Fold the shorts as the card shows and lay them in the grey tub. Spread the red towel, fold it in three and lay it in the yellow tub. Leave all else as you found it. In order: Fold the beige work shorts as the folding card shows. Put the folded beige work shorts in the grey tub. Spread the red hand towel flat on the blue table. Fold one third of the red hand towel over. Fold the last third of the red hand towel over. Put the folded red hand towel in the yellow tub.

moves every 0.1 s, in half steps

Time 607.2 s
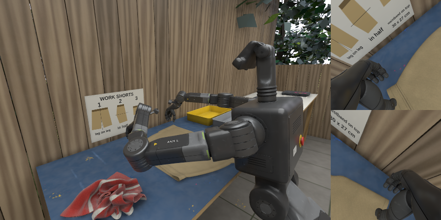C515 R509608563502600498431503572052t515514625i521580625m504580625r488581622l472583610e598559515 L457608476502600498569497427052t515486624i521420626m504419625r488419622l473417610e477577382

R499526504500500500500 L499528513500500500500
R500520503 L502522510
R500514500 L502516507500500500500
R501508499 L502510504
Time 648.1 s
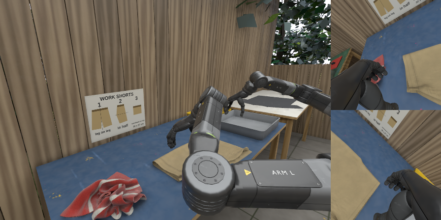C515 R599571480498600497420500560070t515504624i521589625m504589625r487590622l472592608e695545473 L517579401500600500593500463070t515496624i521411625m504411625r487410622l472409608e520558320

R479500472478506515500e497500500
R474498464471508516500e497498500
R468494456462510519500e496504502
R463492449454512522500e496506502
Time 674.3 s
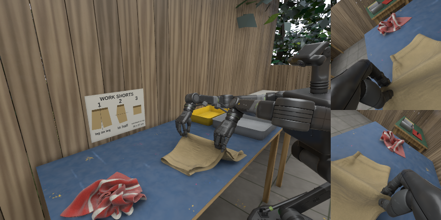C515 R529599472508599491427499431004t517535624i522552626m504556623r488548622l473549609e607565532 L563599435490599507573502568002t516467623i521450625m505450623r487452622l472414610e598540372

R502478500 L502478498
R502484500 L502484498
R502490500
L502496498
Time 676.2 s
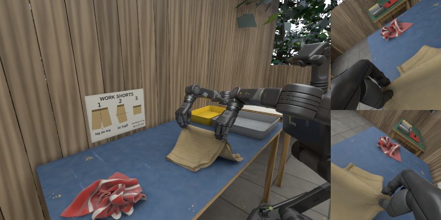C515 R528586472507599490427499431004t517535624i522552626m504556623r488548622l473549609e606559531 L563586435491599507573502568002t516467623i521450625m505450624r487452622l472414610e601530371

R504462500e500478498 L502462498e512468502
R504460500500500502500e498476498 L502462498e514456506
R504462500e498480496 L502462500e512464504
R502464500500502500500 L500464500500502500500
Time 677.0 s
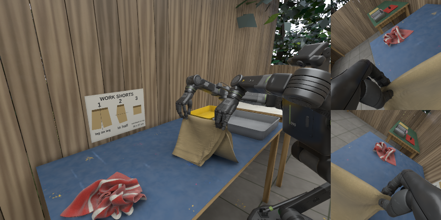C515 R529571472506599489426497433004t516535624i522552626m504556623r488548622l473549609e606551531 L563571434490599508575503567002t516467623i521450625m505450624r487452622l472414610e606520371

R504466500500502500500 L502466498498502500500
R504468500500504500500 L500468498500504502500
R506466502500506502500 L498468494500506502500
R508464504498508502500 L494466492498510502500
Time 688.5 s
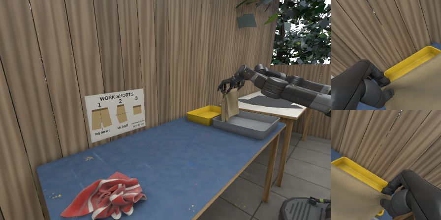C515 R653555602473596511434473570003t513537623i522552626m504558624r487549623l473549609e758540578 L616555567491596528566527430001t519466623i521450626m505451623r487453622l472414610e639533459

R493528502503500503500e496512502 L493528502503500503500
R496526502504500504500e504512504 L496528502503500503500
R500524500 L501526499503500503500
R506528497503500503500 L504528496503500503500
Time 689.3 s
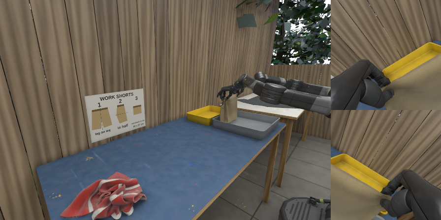C515 R653567602469594515435468569003t513537623i522552626m504558624r487549623l473549609e762547581 L616568567487594532565532431001t519466623i521450626m505451623r487453622l472414610e636539455

R515512490501500501500 L517510488501500501500
R520508488501500501500 L517508485501500501500
R522506485 L519506485
R522504485 L519504485
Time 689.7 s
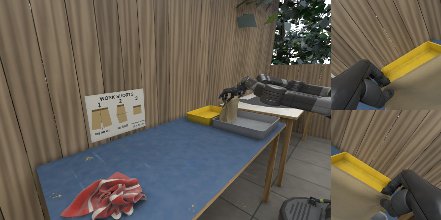C515 R656570599469594516435467568003t513537623i522552626m504558624r487550623l473549609e766549583 L619570564486594533564533431001t519466623i521450626m505451623r487453622l472414610e635541452

R518502487 L519502485501500501500
R517500488501500501500 L518502487
R515498490 L515500490e500494494
R514498491 L514498491
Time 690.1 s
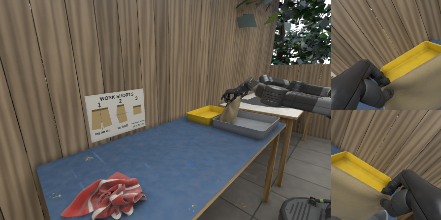C515 R660571597468593517436466568003t513537623i522552626m504558624r487550623l473549609e769550584 L622571562486593533564534432001t519466623i521450626m505451623r487453622l472414610e634540450

R511498491 L511496491
R508498494 L507498493
hold
hold
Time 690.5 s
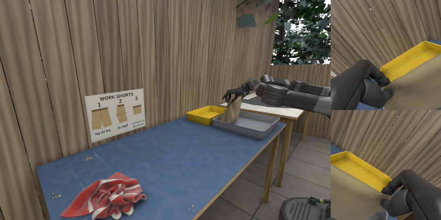C515 R661571596468593517436466568003t513537623i522552626m504558624r487550623l473549609e770550584 L624571561486593533564534431001t519466623i521450626m505451623r487453622l472414610e634540449

hold
hold
hold
hold
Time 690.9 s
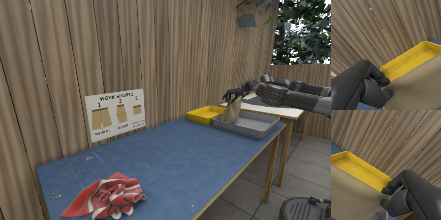C515 R661571596468593517436466568003t513537623i522552626m504558624r487550623l473549609e770550584 L624571561486593533564534431001t519466623i521450626m505451623r487453622l472414610e634540449

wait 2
R507498496 L506496497
R511498494500502500500 L511496494499500501500
R515498490e509494503 L515496490
R518498487 L518498487
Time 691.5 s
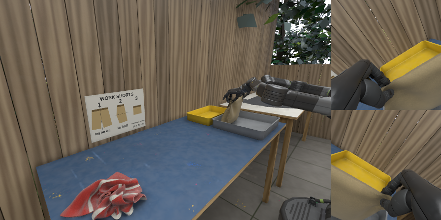C515 R662571595468593517436466569003t513537623i522552626m504558624r487550623l473549609e771550584 L625571560485593533564534431001t519466623i521450626m505451623r487453622l472414610e634540449

R524498484 L522500482
R526498481 L526500481
R528502479 L528502479
R528504479 L525502480
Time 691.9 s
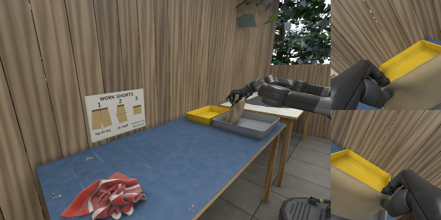C515 R667571592468593517436466569003t513537623i522552626m504558624r487550623l473549609e775550585 L630571557485593533564534431001t519466623i521450626m505451623r487453622l472414610e634540446

R526506481 L525504480e498496487
R525506480 L526506481
R524506481 L525506480
R524506481 L522506480
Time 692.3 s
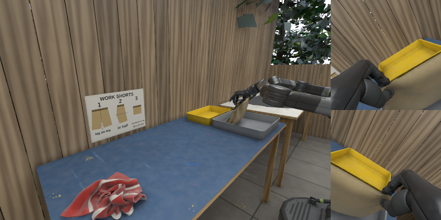C515 R673573587468593517436466569003t513537623i522552626m504558624r487550623l473549609e779551586 L636573552485593533564534431001t519466623i521450626m505451623r487453622l472414610e633540444

R522506480 L522508480
R522508480e514500502 L522510480
R522512480e514500502 L522512480
R522514480 L521512481
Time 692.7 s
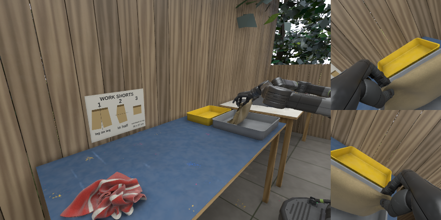C515 R677576583468593517436466569003t513537623i522552626m504558624r487550623l473549609e782551587 L640576548485593533564534431001t519466623i521450626m505451623r487453622l472414610e633541441

R521516481 L521514481
R519516483 L521516481
R518514484 L518516484
R515510487 L514512486
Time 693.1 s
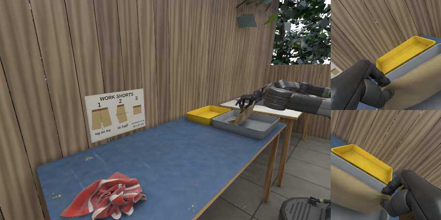C515 R681580579468593517436466569003t513537623i522552626m504558624r487550623l473549609e784554587 L644580545485593533564534431001t519466623i521450626m505451623r487453622l472414610e632543440

R511508488 L511508488
R507506493 L507506493
R504502496
hold
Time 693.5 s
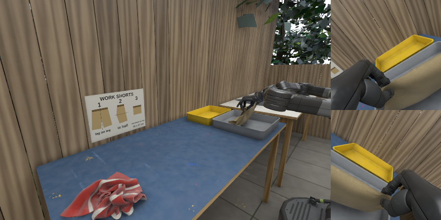C515 R682581578468593517436466569003t513537623i522552626m504558624r487550623l473549609e785555587 L645582543485593533564534431001t519466623i521450626m505451623r487453622l472414610e632544439

hold
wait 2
R503500497 L503500497e500494497
R504504496500498500500 L504502496
R507506496 L506504494
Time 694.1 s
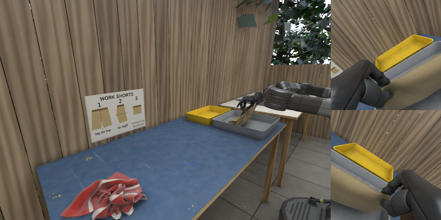C515 R683582578468593516436466569003t513537623i522552626m504558624r487550623l473549609e786555587 L646582543485593533564534431001t519466623i521450626m505451623r487453622l472414610e632543439

R507506496 L507508493
R506506494 L505508491501500499500
R506508494 L504508493
R507508493499500499500 L506506494
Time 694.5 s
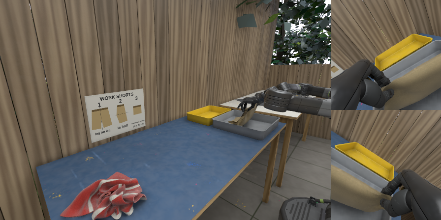C515 R684584577468593516436466568003t513537623i522552626m504558624r487550623l473549609e786556588 L646584542486593533564534432001t519466623i521450626m505451623r487453622l472414610e631544438

R507508493 L506506494
R506506494 L506506494
R506508494 L506508494
R506508494 L506508494
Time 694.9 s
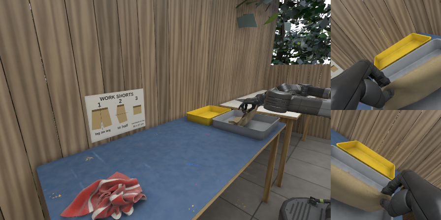C515 R685586576469594516435467569003t513537623i522552626m504558624r487550623l473549609e787557588 L647586541486593533564534431001t519466623i521450626m505451623r487453622l472414610e631546438

R506506494 L506508494
R506506494 L506506494
R506506494 L504506493499500499500
R506508494 L504506493
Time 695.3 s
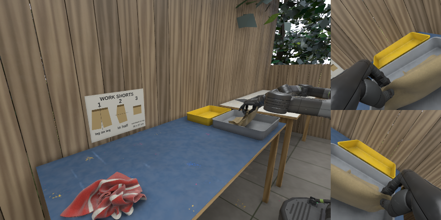C515 R685588575469594516435467569003t513537623i522552626m504558624r487550623l473549609e787558588 L648588540486593533564534431001t519466623i521450626m505451623r487453622l472414610e631547438

R506508494499500499500 L506508494
R506508494 L506508494
R504506496 L506508494
R507506496 L506506494
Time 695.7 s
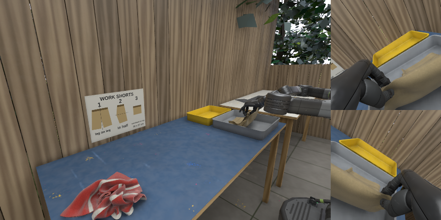C515 R686591574469594515435468569003t513537623i522552626m504558624r487550623l473549609e787559588 L649591539487594533565533431001t519466623i521450626m505451623r487453622l472414610e631548438

R507506496e503498500 L506506494
R506508494 L506506494
R504508493 L504508493497502500500
R506508494499500499500 L503508494
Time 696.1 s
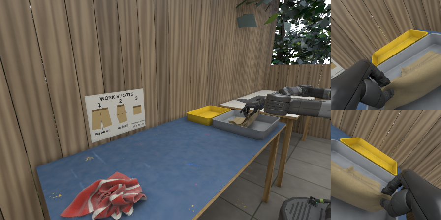C515 R687593573469594515435468569003t513537623i522552626m504558624r487550623l473549609e788560588 L650593538487594532564533431001t519466623i521450626m505451623r487453622l472414610e631549437

R504508496 L504508496
R504508496 L506508494
R506508494 L506508494
R506506494 L506508494
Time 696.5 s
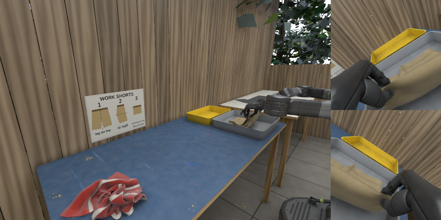C515 R688595572470594514435469569003t513537623i522552626m504558624r487550623l473549609e788561588 L651595537487594532564532430001t519466623i521450626m505451623r487453622l472414610e631550437

R506508494 L506508494499500499500e500498500
R506508494499500499500 L504506496e500496500
R506508494 L504506496
R504508496 L506508494
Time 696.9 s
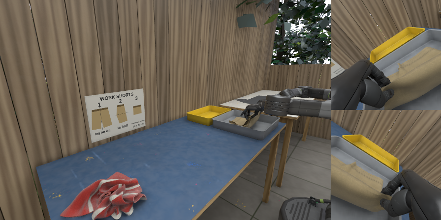C515 R689597571470594514435469569003t513537623i522552626m504558624r487550623l473549609e788562588 L651597536488594531564531430001t519466623i521450626m505451623r487453622l472414610e631550437

R504508496 L506508494
R504508496 L504508496
R506508494 L504508496499500499500
R506508494499500499500 L504508496
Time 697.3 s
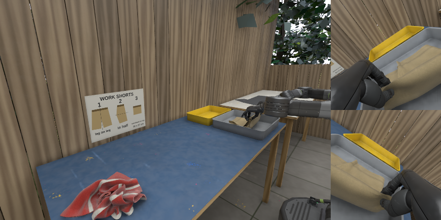C515 R689599570470595514435469569003t513537623i522552626m504558624r487550623l473549609e788563587 L652599536488594531564531430001t519466623i521450626m505451623r487453622l472414610e631552437

R504508496 L504508496
R504508496 L504508493
R504508496 L504508493
R504508496 L504508496499500499500
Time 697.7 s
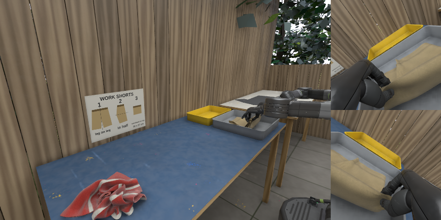C515 R690601569471595513434470569003t513537623i522552626m504558624r487550623l473549609e789564587 L653601535488595530565531430001t519466623i521450626m505451623r487453622l472414610e630553437

R504508496499500499500 L504508496
R506508494 L504508496
R506508494 L506508494
R504508496 L504508496499500499500
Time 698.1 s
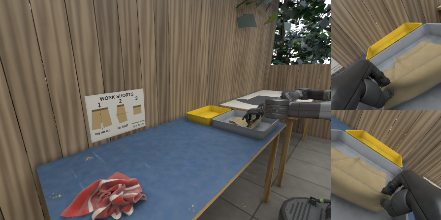C515 R691604569472595512434471570003t513537623i522552626m504558624r487550623l473549609e789566587 L654604534489595530565529430001t519466623i521450626m505451623r487453622l472414610e630554437

R504508496 L504508496
R504508496499500499500 L504508496
R504508496 L504508496
R504508496e500498500 L503508494
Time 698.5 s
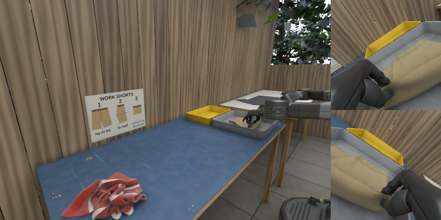C515 R691606568472595512434472570003t513537623i522552626m504558624r487550623l473549609e789567587 L654606533490595529565529429001t519466623i521450626m505451623r487453622l472414610e630555437

R504508496499500499500 L503508494499500499500
R504508496 L504508496
R504510496 L504508496
R504508496 L504508496499500499500e500498503
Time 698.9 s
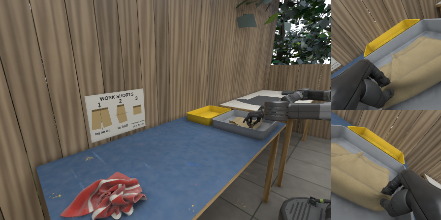C515 R692609567473596511434473570003t513537623i522552626m504558624r487550623l473549609e789567587 L655608532490595528565528429001t519466623i521450626m505451623r487453622l472414610e630557437

R504508496499500499500 L503508497
R504510496 L503508497
R503508497 L504508496
R504508496 L503508494499500499500
